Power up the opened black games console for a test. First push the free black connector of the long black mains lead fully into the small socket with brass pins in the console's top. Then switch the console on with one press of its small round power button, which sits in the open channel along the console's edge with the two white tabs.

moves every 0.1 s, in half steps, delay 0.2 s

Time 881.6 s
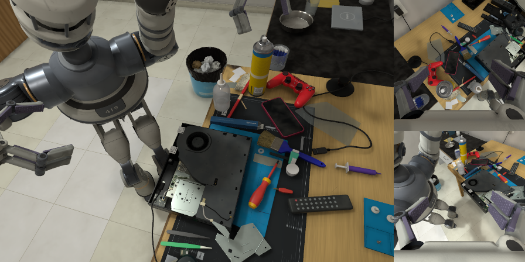C556 R422588316557558558561516423120e337596291 L534588389528580448413498450120e475552368

hold
L511508491498502501500
L527520478492504502500
L546538460486508503500
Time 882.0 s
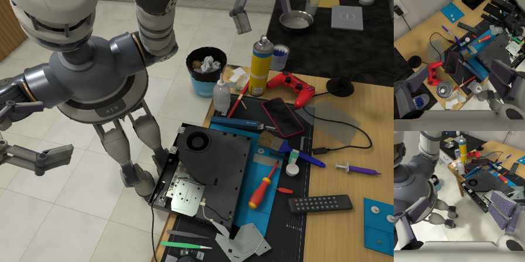C556 R422588316557558558561516423120e337596291 L534588389528580448413498450120e475552368

L562552447481510504500
L571560439480510505500e561524502
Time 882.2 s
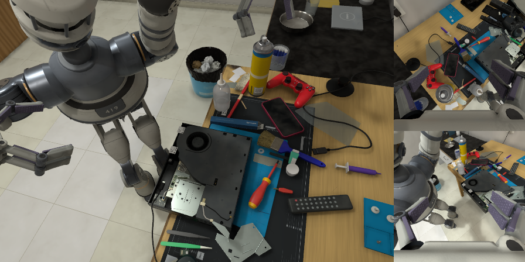C556 R422588315557558558561516423120e337596291 L537591386526579445412496452120e476552368

L574564435478510506500e566530504
L573566434476508507500e567534506
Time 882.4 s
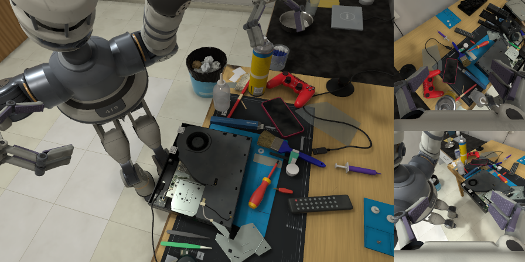C556 R422588316557558558561516423120e337596291 L544596380523576439411491456120e481553368

L568566434476506507500e564536508
L567568435479504507500e559538508
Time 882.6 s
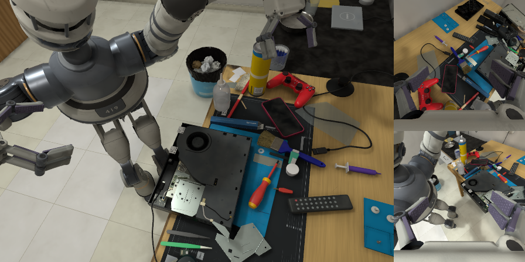C556 R422588315557558558561516423120e337596291 L551603374518572433409485460120e488556368

L566570433480502509500e559542508
L563572432480498509500e554546506
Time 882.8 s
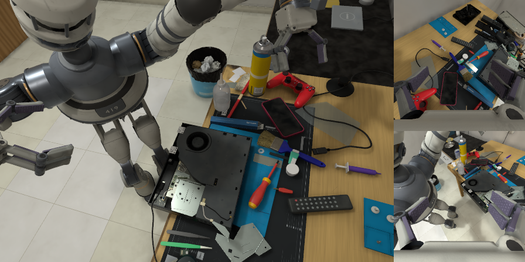C556 R422587316557558558561516423120e337596291 L558609367514567427409479464120e494560369

L558574433483494510500e549550502
L554580433485488513500e540554494
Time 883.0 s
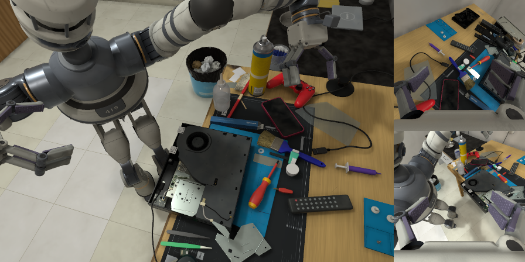C556 R422587316557558558561516423120e337596291 L564616360510563423410474466120e501564370

L548580434488480516500e529552486
L537578440493472516500
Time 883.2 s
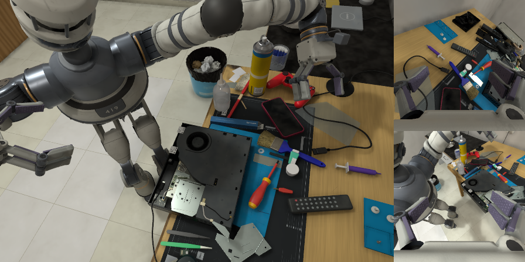C556 R422587316557558558561516423120e337595291 L571626352509558419412466466120e508572370

L524572450499464514500
L512558461504460511500
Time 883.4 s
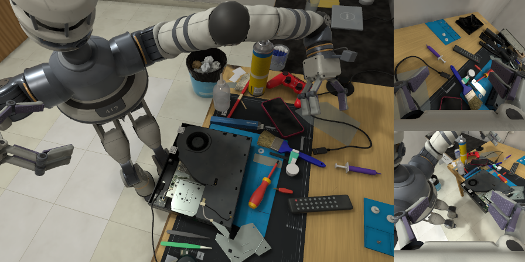C556 R423588315557558558561516423120e337596291 L575634345512557419418460460120e510577368

L503550473508458509460
L497540483509460508460e454506450
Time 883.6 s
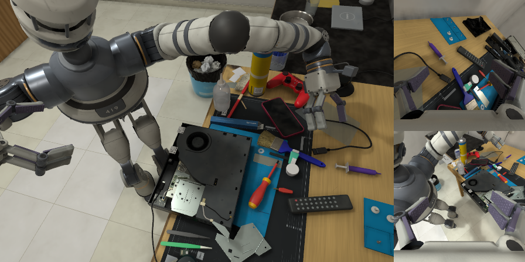C556 R423588316557558558561516423120e337596291 L577639342518557420424457452120e509578367

L494532490511460508460e449506451
L492528493513460507500e442504450
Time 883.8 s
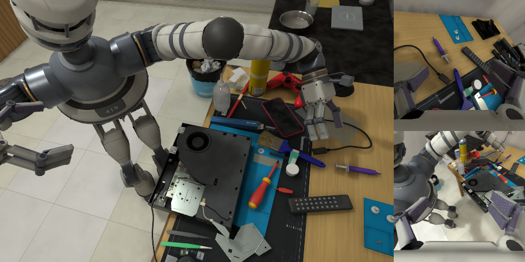C556 R422588316557558558561516423120e337595291 L577643340527560425433456441120e506579363

L488524495514460504500
L488522500514462504460
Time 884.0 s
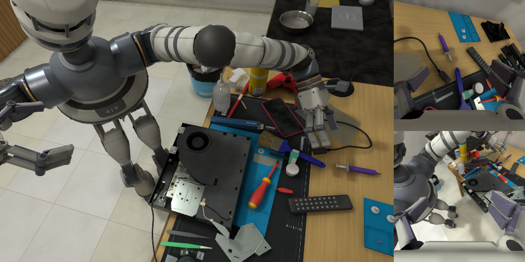C556 R423588316557558558561516423120e337596291 L576647339535564431443456430117e501579358

L488520502513462502460
L489514504513460502460
